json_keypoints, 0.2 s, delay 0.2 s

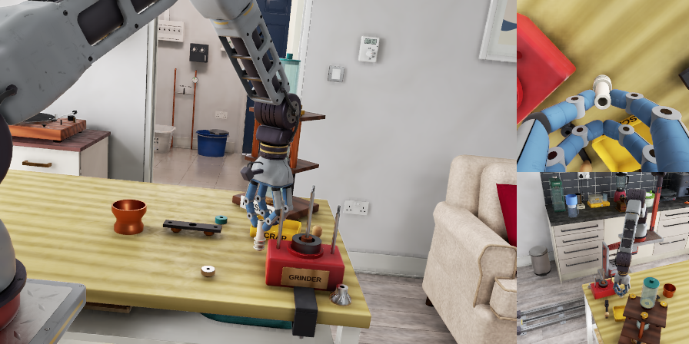R 748 -369 76, 0 -1 -100, 64 77 -1, 10, tips 19 -13 146, 18 13 146, -18 6 144, -18 -6 144. Base. Camera -230 -342 454, 96 0 -26, 3 -100 10
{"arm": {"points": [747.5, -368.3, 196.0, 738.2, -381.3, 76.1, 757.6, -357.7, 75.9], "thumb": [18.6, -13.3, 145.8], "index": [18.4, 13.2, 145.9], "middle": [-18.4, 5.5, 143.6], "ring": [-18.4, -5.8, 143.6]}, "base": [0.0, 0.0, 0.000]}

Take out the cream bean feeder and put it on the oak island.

{"arm": {"points": [746.8, -368.4, 191.9, 741.1, -377.4, 71.9, 753.8, -362.0, 71.8], "thumb": [18.6, -1.6, 140.8], "index": [18.4, -3.4, 138.6], "middle": [-18.4, -5.1, 138.2], "ring": [-18.4, 4.9, 138.2]}}
